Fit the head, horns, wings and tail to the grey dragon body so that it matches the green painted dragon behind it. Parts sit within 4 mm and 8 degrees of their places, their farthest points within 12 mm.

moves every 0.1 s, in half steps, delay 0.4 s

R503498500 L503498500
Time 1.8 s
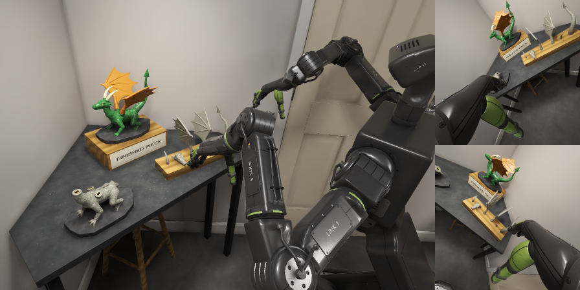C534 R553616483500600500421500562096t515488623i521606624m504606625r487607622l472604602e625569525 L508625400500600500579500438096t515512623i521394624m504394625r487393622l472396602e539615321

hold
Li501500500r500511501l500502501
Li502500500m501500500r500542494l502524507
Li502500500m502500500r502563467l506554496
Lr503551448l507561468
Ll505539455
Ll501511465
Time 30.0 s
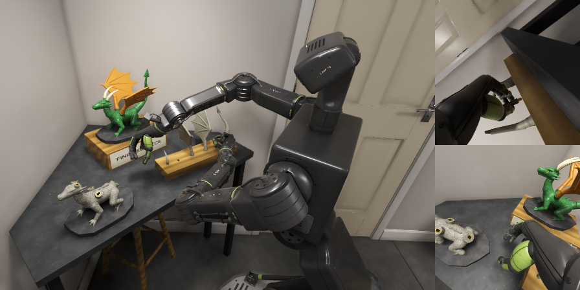C534 R439660456485592463417509556039t515519624i523574625m506574625r490540566l479539560e531602501 L512673518438505578422500438005t515464625i524444626m506444625r490458556l478458551e493654396

R476444441526486523500 L475490409498472507500e486516448
R478446442527486521500 L466496420498466510500e495520459
R478446442527486521500 L460496431497464511500
R476444441526486523500 L454494436495462510500
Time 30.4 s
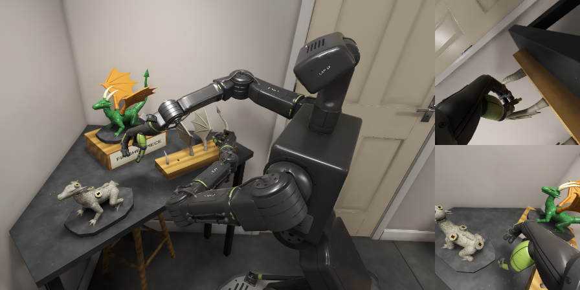C534 R434650446477594474413493550039t515519624i523574625m506574625r490540566l479539560e525596493 L511664506433504574426498433005t515464625i524444626m506444625r490458556l478458551e486653386

R475446442526486523500e483498457 L450492440495462510500
R476446441526486523500e481514458 L447490443497462511500
R478448445523488520500e482520459 L445490447497464511500
R482452449516490515500e484520461 L441490448495464510500
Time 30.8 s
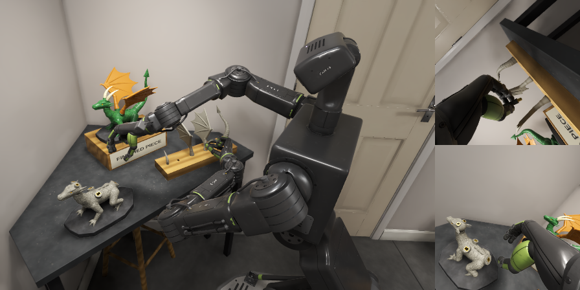C534 R428638434464593489412470537039t515519624i523574625m506574625r490540566l479539560e521589482 L502663489417501556444493417005t515464625i524444626m506444625r490458556l478458551e485657379

R485460460511494509500e489506464 L439490450494464508500
R493476477 L436488450494464508500
L433486449492464509500
R501498501499500501500 L433486452492464509500
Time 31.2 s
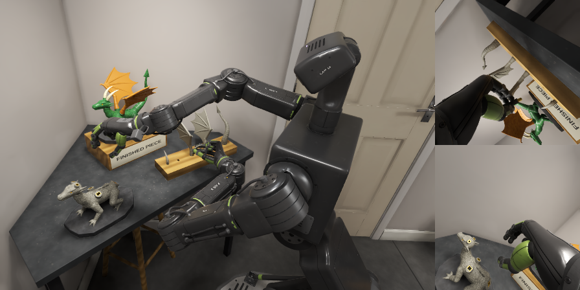C534 R422627422451587501415452521039t515519624i523574625m506574625r490540566l479539560e517593473 L489661476405496531469487406005t515464625i524444626m506444625r490458556l478458551e486658375

R503498503 L430486452494464508500e489492494
L429486451494464508500e486488494
L426484450493464507500e486488494
L425482452493464507500e488486495
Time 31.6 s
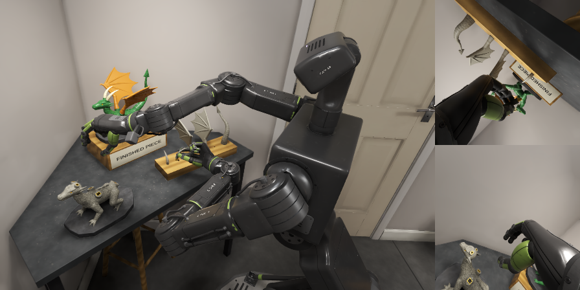C534 R420623418449586504416449518039t515519624i523574625m506574625r490540566l479539560e516592470 L474659464401491506496481402005t515464625i524444626m506444625r490458556l478458551e485658372

L421480450493464507500e485484495
L421480450493464504500
L419480449493464504500
L419476449493464504500
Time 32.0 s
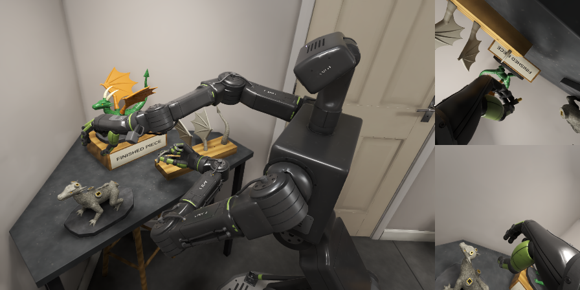C534 R420623418449586503416449518039t515519624i523574625m506574625r490540566l479539560e516592470 L458656453403486480523476406005t515464625i524444626m506444625r490458556l478458551e482656371

L418474450494464503500
L415470450494464503500t502490497i499506498m500503499r500499499
L417468449494466503500
L418460450496468501500e478464509
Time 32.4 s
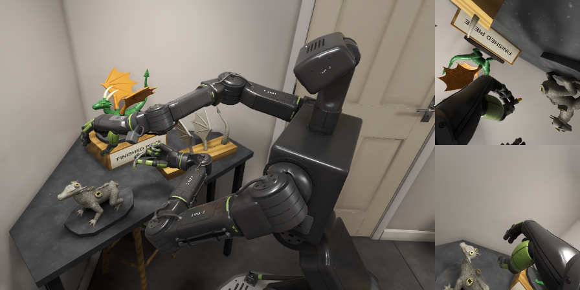C534 R420623418449586503416449518039t515519624i523574625m506574625r490540566l479539560e516592471 L440653441412481456548472417005t515464625i524444626m506444625r490458556l478458551e479652370

L421456450496470501500e477460507
L425452449499478501500
L438458448499488501500
L462488454499494501500
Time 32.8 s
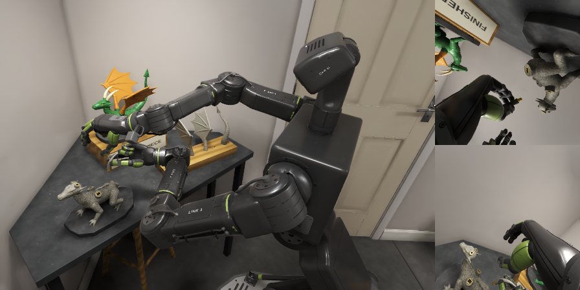C534 R420623418449586503416449518039t515519624i523574625m506574625r490540566l479539560e516592471 L422647430427477436568470434005t515464625i524444626m506444625r490457556l478458551e475646371

L486520464500498500500
L501522480
L503508495
L504498502
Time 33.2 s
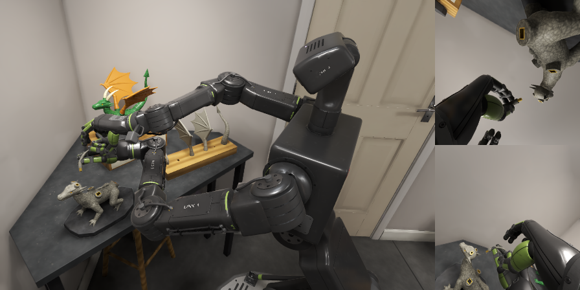C534 R420623418449586503416449518039t515519624i523574625m506574625r490540566l479539560e516592471 L406638419438475426578469445005t515464625i524444626m506444625r490457556l478458551e471641368

hold
hold
hold
L504498502
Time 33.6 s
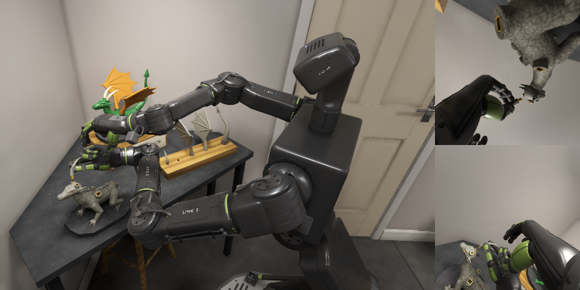C534 R420623418449586503416449518039t515519624i523574625m506574625r490540566l479539560e516592471 L405642415438475426578469445005t515464625i524444626m506444625r490457556l478458551e471642366

R504498502
L504496504
hold
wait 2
L504502499499500501500
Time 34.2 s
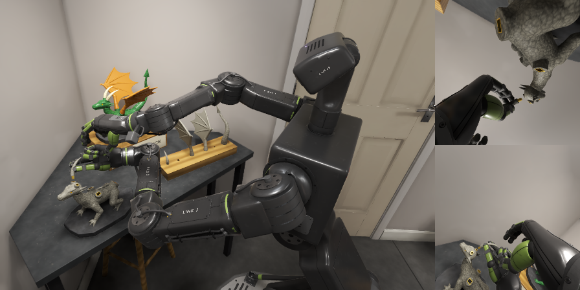C534 R420623418449586503416449518039t515519624i523574625m506574625r490540566l479539560e516592471 L405642415438475426578469445005t515464625i524444626m506444625r490457556l478458551e471642366

L504508499
L503510497500500503500
L503506497
L504506496t503490497
L504506496
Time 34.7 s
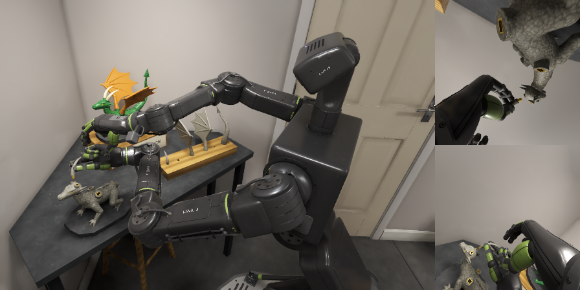C534 R420623418449586503416449518039t515519624i523574625m506574625r490540566l479539560e516592471 L406643415438475426578469445005t515464625i524444626m506444625r490457556l478458551e472643366

hold
hold
hold
L503502497500498500500t504485495i498509497m500506498r500500501l500500501
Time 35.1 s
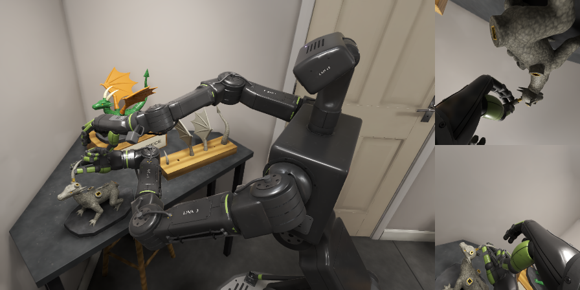C534 R420623418449586503416449518039t515519624i523574625m506574625r490540566l479539560e516592471 L406645415438474426578470445005t515464625i524444626m506444625r490457556l478458551e472644365

L503508495t504479492i498511495m499508496
L503510495i498511495
L502510493i497512495m499508496
Lt504479492r500500499l501500499
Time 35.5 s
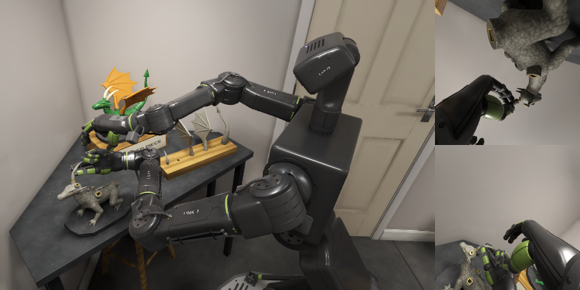C534 R420623418449586503416449518039t515519624i523574625m506574625r490540566l479539560e516592471 L406646414438474426578470446005t515464624i524444626m506444625r490457556l478458551e472644365

L502506496501500499500t505479492
L502504496
hold
R503494500
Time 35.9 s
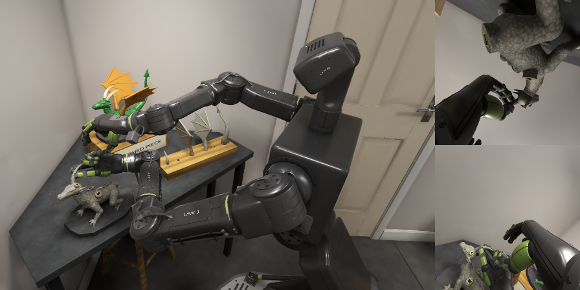C534 R420623418449586503416449518039t515519624i523574625m506574625r490540566l479539560e516592471 L406647413439474426579471446003t514463624i523445625m505445625r490457556l478458551e472645364

R507478505493500498500 L503500500
R509460508485498495500 L503496503499500501500t505484494i499508497m500506498
R512456511475498493500 L503496503t501494498i500503499m500502499
R511462512468496491500 L504498504t499501500i500499500m500499500
R509470513464496489500 L509500510t499503500i500497500m500497500
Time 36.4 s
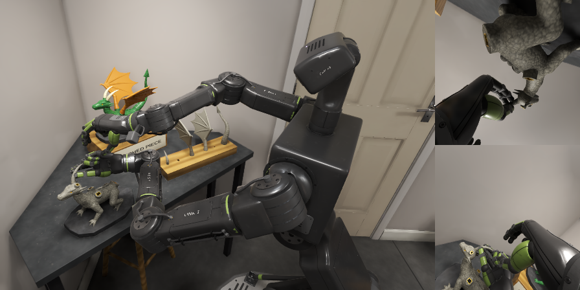C534 R420623418449586503416450518039t515519624i523574625m506574625r490540566l479539560e517592471 L406647413438475425578471445003t514463624i523445625m505445625r490457556l478458551e473645365

R508474512462498488500e511492528 L517502519t500505500i500495500m500495500
R506476510462498488500e511492525 L525506528t501507500i500491500m500492500r500500503l500502504
R506478510464498489500e510500523 L532508536t501504500i500494500m501495500r500501504l500501503
R505484512464500489500e505518520 L541510543501502499500t501504500i500495500m501495500r500502507l501502506
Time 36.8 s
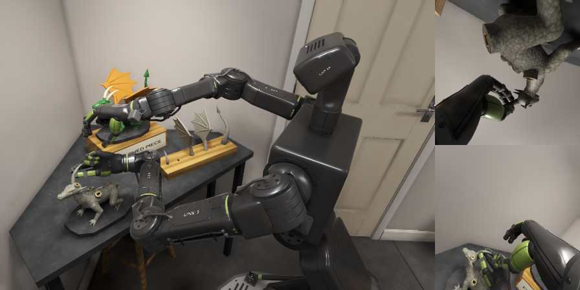C534 R422615420454587484413459526039t515519624i523574625m506574625r490540566l479539560e519591478 L406647414439474426579471445007t514465625i523444626m505444625r490457556l478458551e473645365

R505482512464500489500 L552506550502504496500r500501504l500501503
R506484510464500487500 L564500553503512489500r500500504
R506486510464500487500 L572498551508520482500r500500502l500500502
R505484509465500488500 L571496544510524478500r500500502l501501502e505508503
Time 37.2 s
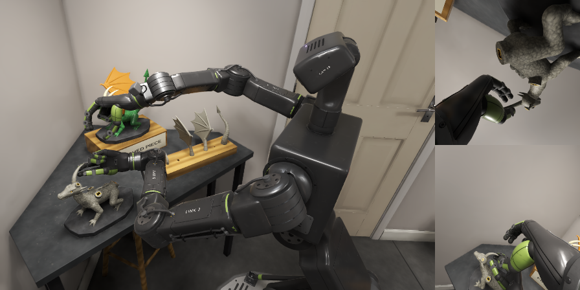C534 R423611421462583460409474534039t515519624i523574625m506574625r490540566l479539560e521590483 L411649420438474426578471445020t515471625i523436626m506436625r490458559l478460554e475647372

R505484509465500488500 L567498536510524478500r500500502l501500502e503506500
R505484509464500487500 L563502532508524476500l501500502
R504488510464500487500 L564508529510524475500r500501501
R505488509465502488500 L565512525511524477500r500501501l500500501
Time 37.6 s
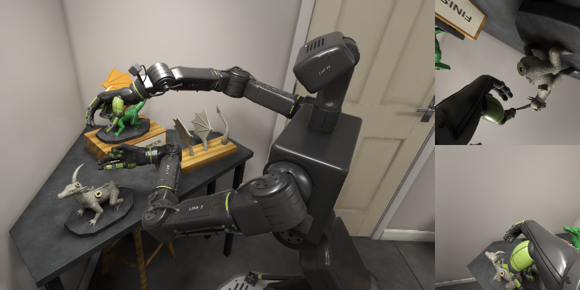C534 R424607422469573439408493539039t515519624i523574625m506574625r490540566l479539560e522595487 L425650431428484432569466436023t515472624i523434626m506434625r490459564l478461557e478649374

R505488509465502485500 L565516519511524477500
R507486507465500485500 L564520518508526476500
R505488509465502485500 L563522516508526476500
R505486509465502485500 L561524520511524477500
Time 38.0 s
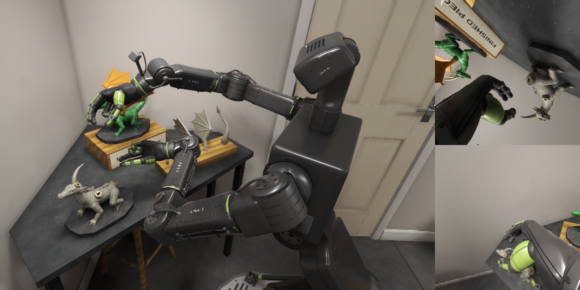C534 R424604424475556421408512538039t515519624i523574625m506574625r490540566l479539560e523600489 L438652438416503446549460422024t515473624i523434626m506434625r490459566l479461559e479652373

R505488509465502485500 L560524525511524477500
R505488509465502485500 L556520530510526475500
R505488509465502485500 L553516536510526475500
R507488507465502485500 L547512544510524475500
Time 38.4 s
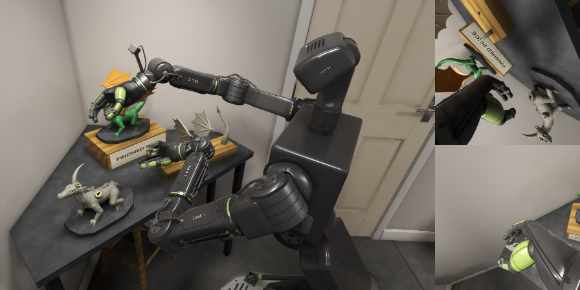C534 R425601425478537410411531534039t515519624i523574625m506574625r490540566l479539560e523604490 L451657443409521464525459412024t515473624i523434626m506434625r490460566l479461560e483657371

R507488507467502484500 L544508549508524476500
R507488507466502482500 L539504553510526478500
R505490509466502482500 L534502556511526477500
R507488507467502484500 L531502558510526475500
